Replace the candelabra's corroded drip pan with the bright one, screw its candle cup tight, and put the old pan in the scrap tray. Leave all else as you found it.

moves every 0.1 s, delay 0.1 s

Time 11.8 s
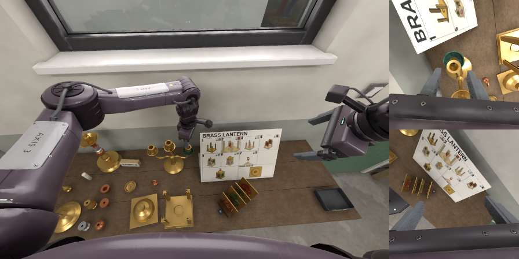C550 R576578309490590542555470578110e603500206 L491638348500600500469500405046e430550311

L496518499e504500500
L496522499e505502501
R499499499 L497521499e506503501
L498518499e507503502
L498516499
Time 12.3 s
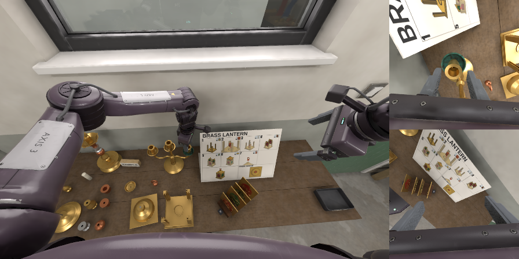C550 R576578309490590542555470578110e603500206 L490648348500600500469500405046e432550311

L499513499
L499510499
L499505499
hold
hold
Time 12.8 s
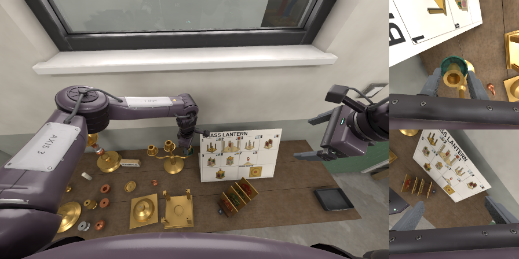C550 R576578309490590542555470578110e603500206 L490654348500600500469500405046e433553311

hold
L499499499500500500460
L499499499500500500460
L499499499500501500460
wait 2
L499499499500499500468
hold
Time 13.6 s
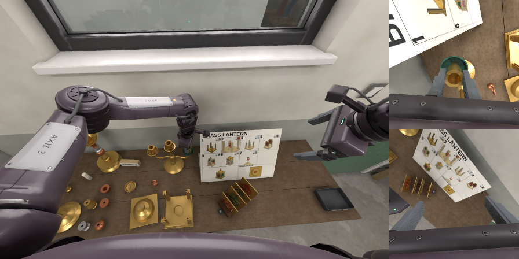C550 R576578309490590542555470578110e603500206 L490653348500600500468500405028e433553311

hold
L498500498500488500500
L498499498500467500500
L499499498500451500500
L499499498500447499500e498509499
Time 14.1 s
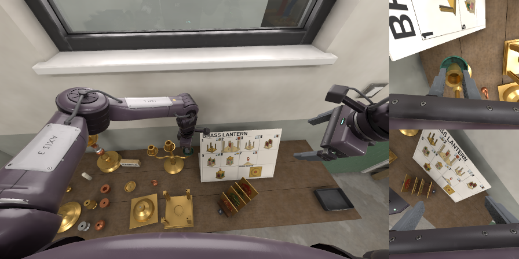C550 R576578309490590542555470578110e603500206 L489653348500600500491500400028e432554311

L498499498500447499500e500504500
L498499498500447500500e502499500
L499499498500447500500
L499499498501446500500
L498499498501447500500
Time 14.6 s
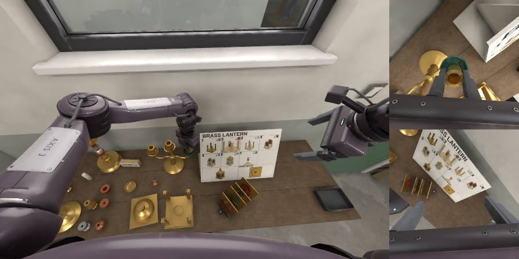C550 R576579309490590542555470578110e603500206 L489654348500600500580500440028e431557310

L498499498500447500500e502503500
L498499498500446500500
L499499498500447500500e502500500
L499499498500447500500e502498500
L499499498500447500500e504499501
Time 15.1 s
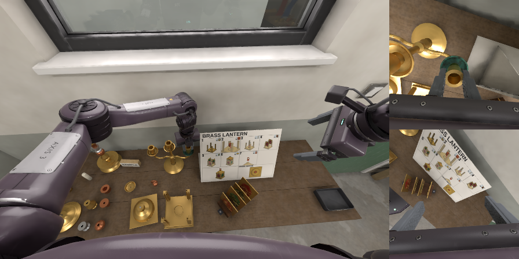C550 R576579309490590542555470578110e603500206 L489653348500600500593500536028e431560310

L499499498500447500500e502500500
L498499498500447500500e503501501
L498499498500447500500e503499501
L498499498500446500500
L499499498500446500500e502499500
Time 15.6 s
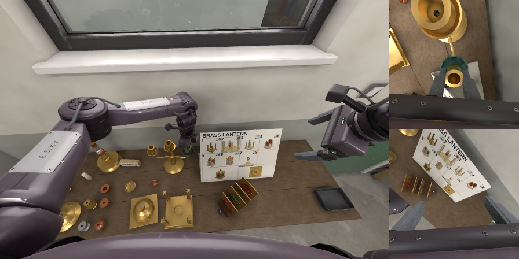C550 R576578309490590542555470578110e603500206 L489653348500600500519500598028e431559310

L498498498500447500500
L499498498500447500500e502499500
L499498498500446500500e502497500
L499498498500447500500e502498500
L499497498500447500500
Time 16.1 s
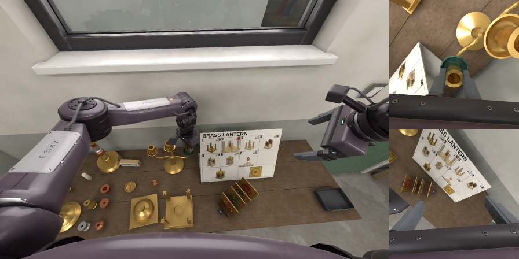C550 R576578309490590542555470578110e603500205 L489653348500600500426500568028e431560310

L498497498500459500500
L498497498500480500500
hold
hold
L498497498500500500514
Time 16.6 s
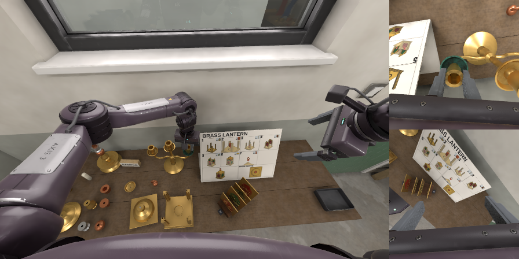C550 R576578308490590542555470578110e603500205 L489653347500600500401500516028e430562309

L498497499500500500511
hold
hold
L499498499
hold
L499500499500504500500
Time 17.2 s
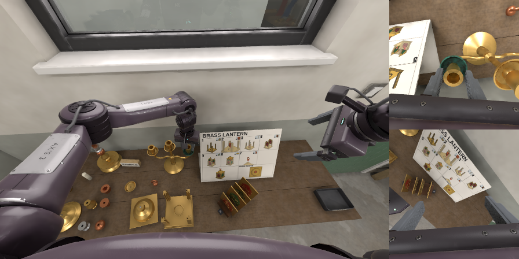C550 R576578309490590542555470578110e603500206 L489653348500600500401500516039e430562310

L499500499500522500500
L499499499500541500500e504488502
L500499498501550500500e507478504
L499499499501551500500
L499499499500551500500e508483502
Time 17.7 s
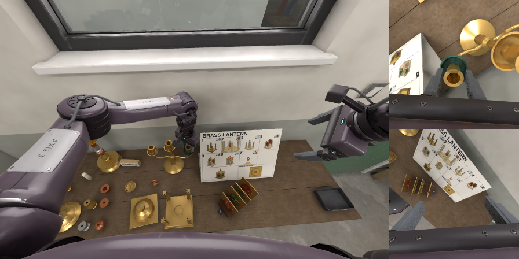C550 R576578309490590542555470578110e603500206 L490653348500600500423500563039e432556310

L499499499500551500500
L499499499500551500500
L499500499500551500500
L499500499500551500500
L498499499500551500500
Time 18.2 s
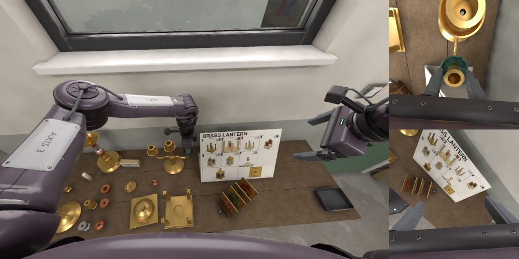C550 R576579309490590542555470578110e603500206 L490653348500600500509500600039e434549311

L499499499500550500500
L499499499500551500500
L499499499500551500500
L499499498500551500500e504497500
L499499499500551500500e501501500
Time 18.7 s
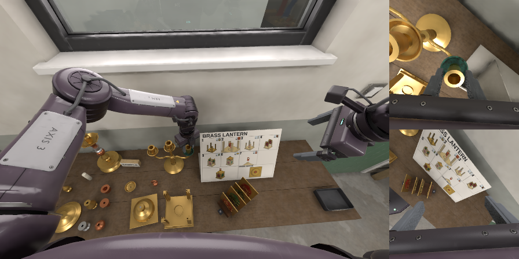C550 R576579309490590542555470578110e603500206 L489653348500600500587500549039e438542311

L498500499500551500500e501501500
L499500499500551500500e503500500
L499500499500551500500e501501500
L499499499500550500500e500502500
L499499499500551500500e500501500
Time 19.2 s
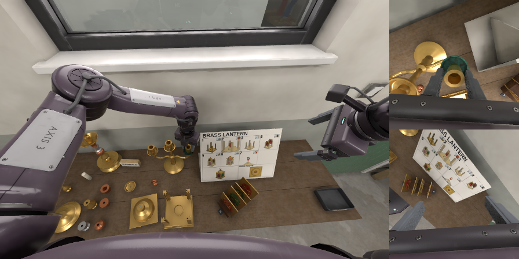C550 R576578309490590542555470578110e603500206 L490653348500600500589500455039e438541311

Re502496505 L499499499500551500500e501502501
L499500499500551500500e499504501
L498500499500551500500
L498500498500551500500e502500500
L500499499500551500500e502502500
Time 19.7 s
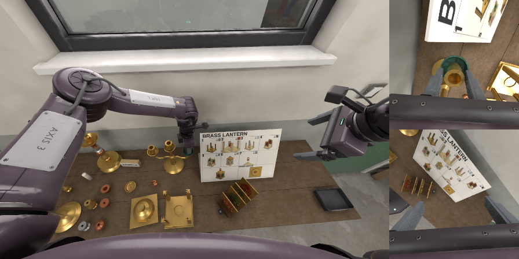C550 R576579309490590542555470578110e603500206 L489654348500600500513500401039e438542311

L499500499499547500500
L499499499500530500500
hold
hold
hold
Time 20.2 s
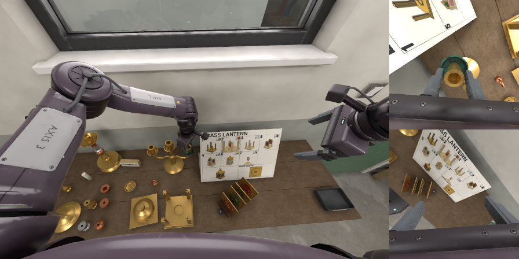C550 R576578309490590542555470578110e603500206 L489653348500600500450500413039e439540311

L499500499500500500461
hold
hold
hold
L499499499
hold
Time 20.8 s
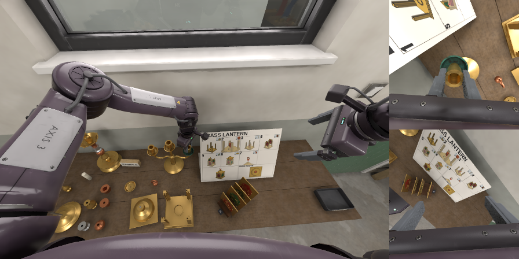C550 R576578309490590542555470578110e603500206 L489653348500600500450500413028e440540311

L499499499500488500500
L499499499500467499500
L499499499500454499500
L499499499500450499500
L499499499500449500500
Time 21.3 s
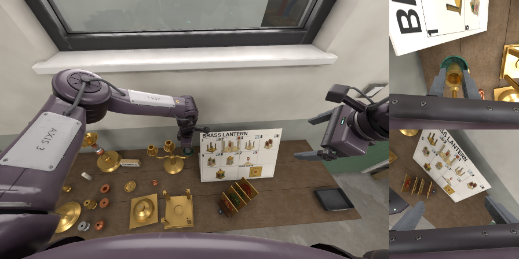C550 R576578309490590542555470578110e603500206 L489653348500600500499500400028e437544311

L499499499500448500500
L499499499501449500500
L499499499501449500500
L499499499501449500500
L499499499501449500500
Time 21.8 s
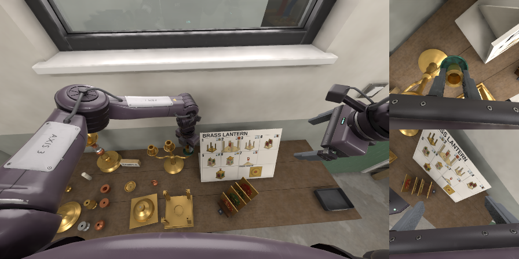C550 R576578309490590542555470578110e603500206 L489653348500600500583500444028e433552311

L499499499501449500500
L499499499501449500500e500503499
L499499499501449500500e502498500
L498499499501449500500e502500501
L498499499501449500500e502501501
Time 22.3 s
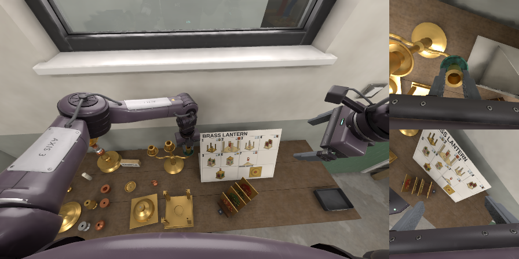C550 R576579309490590542555470578110e603500206 L490654348500600500593500537028e432557311

L498499499501449500500e501502500
L498499499500449500500e502500500
L498499499500449500500e502501500
L498499499501449500500e503499501
L498498499501449500500e501498500
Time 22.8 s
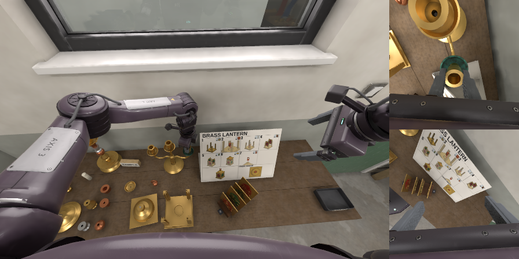C550 R576578309490590542555470578110e603500206 L489653348500600500522500597028e431557311

L498498499500449500500e502499500
L498498499500449500500e502499500
L498497499500449500500e503501501
L498497499500449500500e503500501
L498497499500449500500e503500501
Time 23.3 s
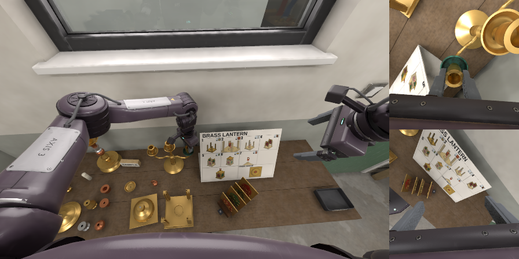C550 R576578309490590542555470578110e603500206 L489653348500600500432500573028e431556310

L498497498501449500500e502499501
L498497498500460500500
L498497498500481500500
hold
hold
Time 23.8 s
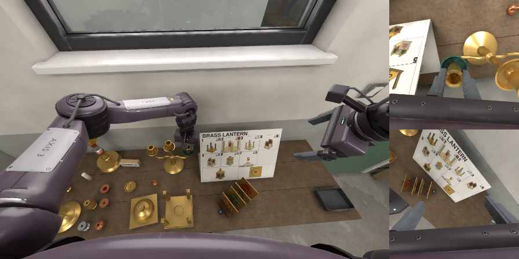C550 R576578309490590542555470578110e603500205 L489653348500600500401500516028e431557310

L499497499500501501514
L499497499500501501511
hold
L499497498500500500500
L499500498500504500500
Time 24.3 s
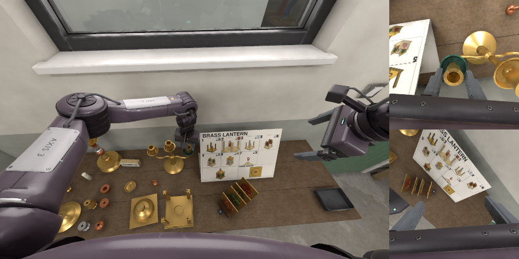C550 R576578309490590542555470578110e603500206 L489652348500600500401500516039e431557311

L499500499500522500500e503493500
L499500499500541500500
L500499499500549500500
L499499498500551500500e507486502
L499499499500551500500
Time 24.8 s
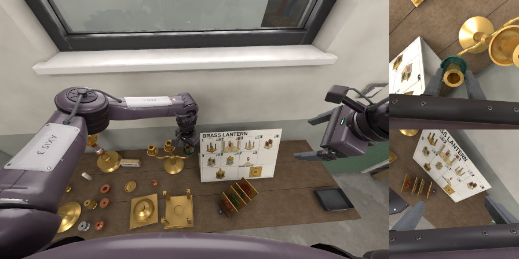C550 R576578309490590542555470578110e603500206 L490653348500600500429500570039e433553311

L499499499500551500500
L499499499500551500500
L499500499500551500500e508485501
L499500499500551500500
L499499499500551500500
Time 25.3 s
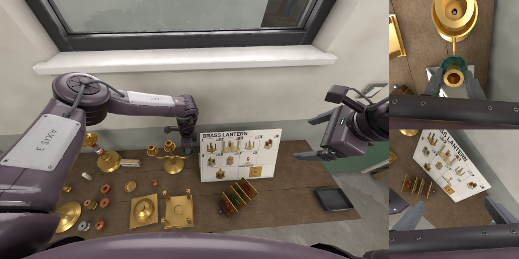C550 R576579309490590542555470578110e603501206 L490653348500600500518500598039e436546311

L499499498500551500500e503496500
L498499499500551500500e501501500
L498500499500551500500e501501500
L499499499500551500500e502500500
L499499499500551500500e502500500
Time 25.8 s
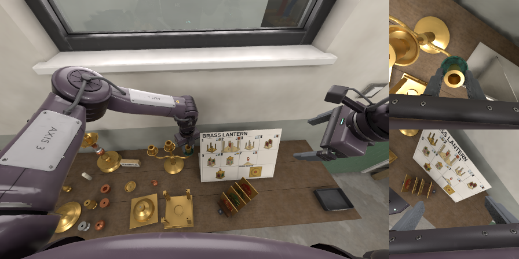C550 R576578309490590542555470578110e603500206 L489653348500600500592500540039e438542311

L499500499500551500500e501501500
L499500499500551500500e500502500
L499499499500551500500e501501500
L499499499500551500500e501500500
Re502495505 L499499499500551500500e502501500
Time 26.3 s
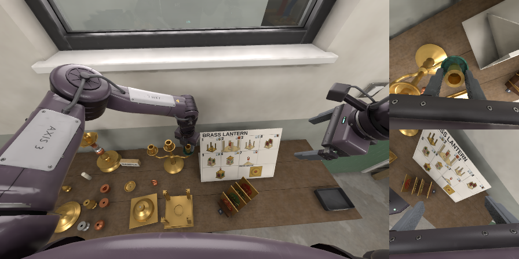C550 R576577309490590542555470578110e603500206 L489652348500600500585500447039e438541311

L499500499500551500500e502502501
L499500499500551500500e502500500
L499501498500551500500e501502500
L499499498500551500500e501502500
L499498499500551500500e503500500
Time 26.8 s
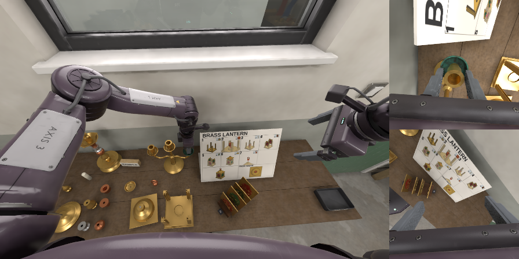C550 R576578309490590542555470578110e603500206 L489653348500600500503500400039e438542311

L498500499500548500500e502502500
L498499499500529500500
L499499499500510500500
hold
hold
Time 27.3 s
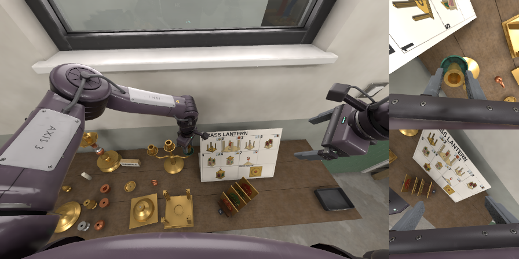C550 R576578309490590542555470578110e603500206 L490652348500600500450500414039e438541311

L499500499500499500461
hold
hold
hold
hold
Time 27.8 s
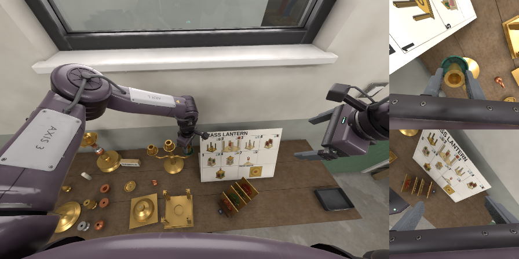C550 R576578309490590542555470578110e603500206 L490653348500600500451500413032e438541311

L499499499
L499499499500497500500
L499499499500479500500
L499499499500459499500
L499499499500450499500
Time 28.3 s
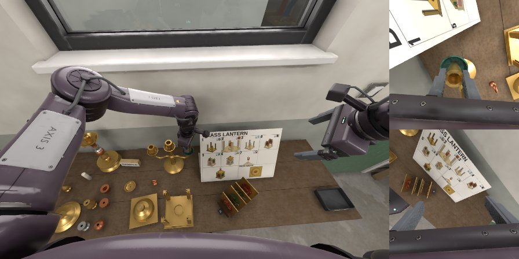C550 R576578309490590542555470578110e603500206 L489653348500600500471500404028e438542311

L499499499500449500500
L499499499500449500500
L499499499501449500500
L499499499501449500500
L499499499501449500500
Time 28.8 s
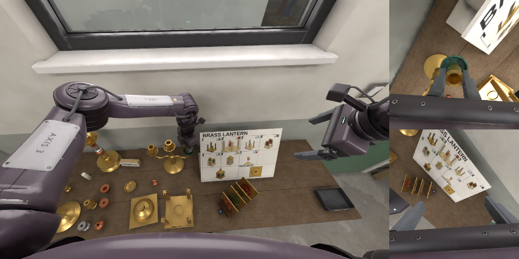C550 R576578309490590542555470578110e603500206 L489653348500600500563500422028e434551311

L499499499501449500500
L499499499501449500500e498507498
L499499500501449500500e502502500
L499499500501449500500e502502500
L498499500501449500500e501502500
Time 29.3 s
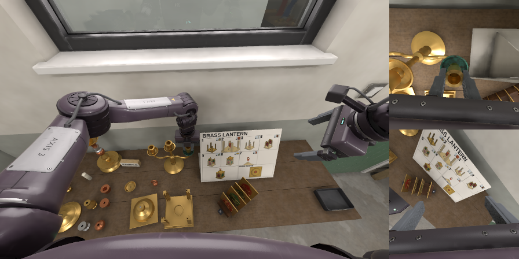C550 R576578309490590542555470578110e603500206 L490653348500600500600500508028e432556311

L498499500500449500500e502498500
L498499499501448500500e501498500
L498499499501448500500e502500501
L498499499500449500500e500502499
L498498499500449500500e500501499
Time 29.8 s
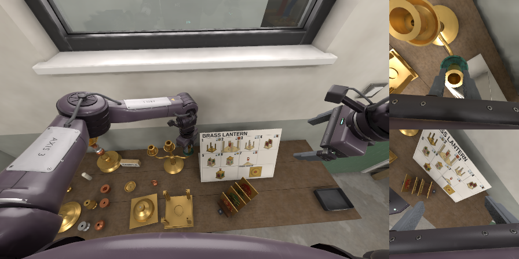C550 R576578309490590542555470578110e603500206 L489653348500600500549500587028e432556311

L498498499500449500500e502499500
L498498499500449500500e502499500
L498498499501449500500e503498501
L498497499501449500500e501498500
L498497499500449500500e503499501
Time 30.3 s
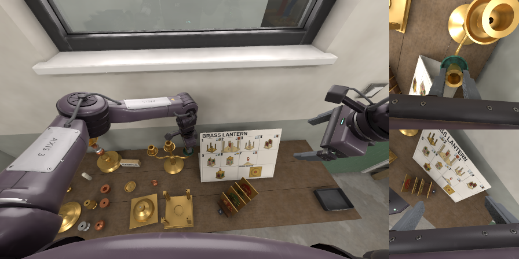C550 R576578309490590542555470578110e603500206 L489653348500600500456500590028e432556311

L498497499500449500500e503499501
L498497499501449500500e501499500
L498497499501452500500
L498497499500470500500
hold
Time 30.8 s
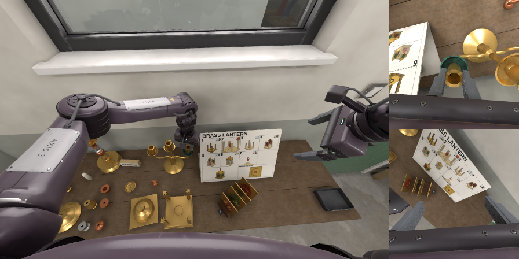C550 R576579309490590542555470578110e603500206 L489653348500600500402500520028e431557310

hold
hold
L498497498500500500514
L498497498500500500511
hold
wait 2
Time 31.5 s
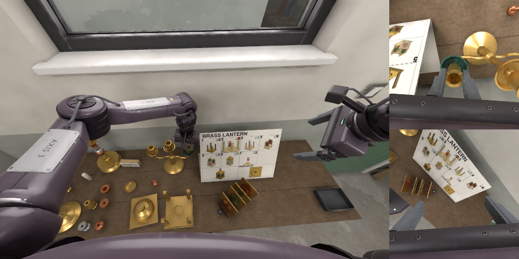C550 R576579309490590542555470578110e603500206 L489653348500600500401500516028e431558310

hold
L500500499500513500500
L500500499500533500500
L500499499500546500500e506488502
L499499499500550500500
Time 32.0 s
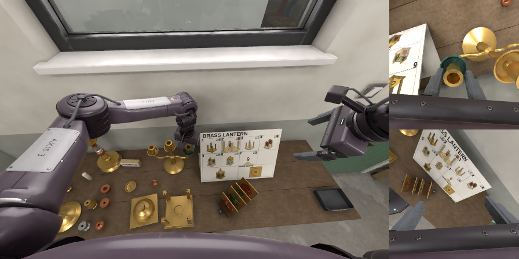C550 R576579309490590542555470578110e603500206 L489653348500600500408500539039e431557311

L499499498500551500500
L499499498500551500500e508487502
L499500499500551500500
L499499499500551500500
L499499499500552500500e510486500
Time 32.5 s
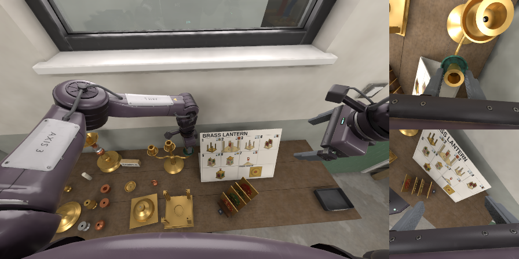C550 R576578309490590542555470578110e603500206 L490653348500600500479500598039e434549311

L499499499500551500500
L499499499500551500500
L499499499500551499500
L499500499500551499500e503497500
L498500499501551500500e498503501
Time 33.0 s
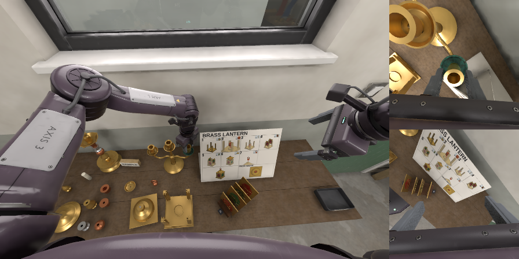C550 R576578309490590542555470578110e603500206 L490652348500600500570500572039e438541311

Re501497504 L498500499500550500500e500503500
L499500499500550500500e503502500
L500499498500551500500e502502500
L499498499500551500500e502499500
L498500499500551500500e502500500
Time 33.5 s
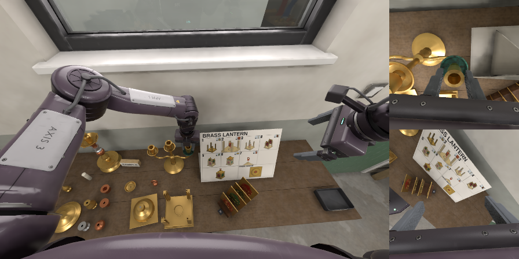C550 R576578309490590542555470578110e603500206 L490653348500600500599500483039e438542311

L499500499500551500500e501502500
L499499499500551500500e500502500
L499499499500551500500e501500500
L499499499500551500500e500502501
L499500499500551500500e500505501
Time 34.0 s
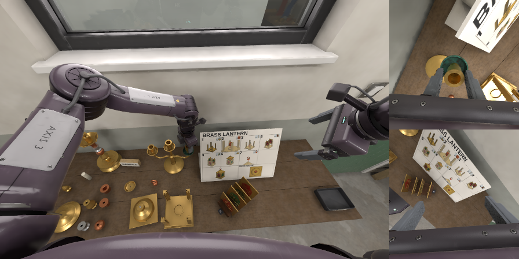C550 R576577309490590542555470578110e603500206 L489652348500600500541500409039e438541311

L499500499500551500500
L499500498500551500500e503500500
L499498499500540500500
L498500499500519500500
hold
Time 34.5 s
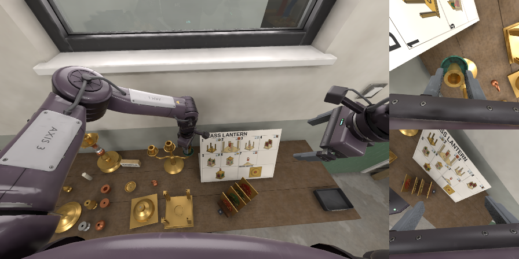C550 R576579309490590542555470578110e603500206 L489654348500600500454500411039e438542311

hold
hold
hold
L499499499500500500461
hold
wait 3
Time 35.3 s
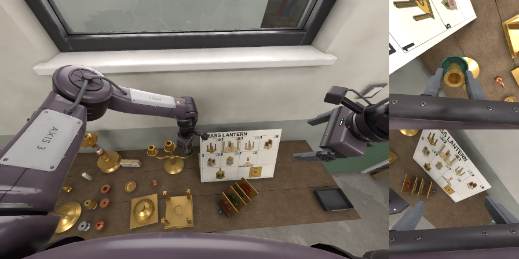C550 R576579309490590542555470578110e603500206 L489654348500600500450500413037e439542311

hold
L499499499500488500500
L499499499500468500500
L499499499500454499500
L499499499500449499500
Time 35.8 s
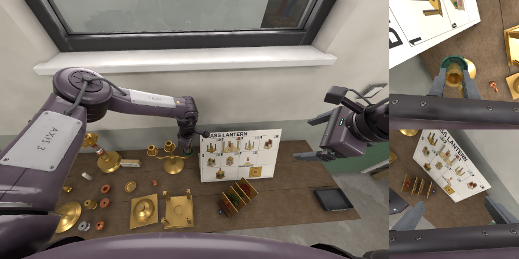C550 R576579309490590542555470578110e603500206 L489654348500600500471500404028e438544311

L499499499500449500500
L499499499500449500500
L499499499501449500500
L499499499501449500500
L499499499501449500500
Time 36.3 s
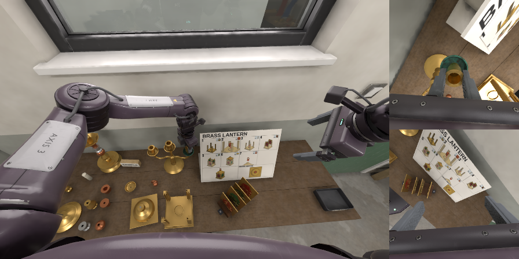C550 R576579309490590542555470578110e603500206 L489654348500600500562500422028e433552311

L499499499501449500500
L499499499500449500500e501508500
L499499499500449500500e500502499
L498499499501449500500e502499501
L498499500501449500500e503499501
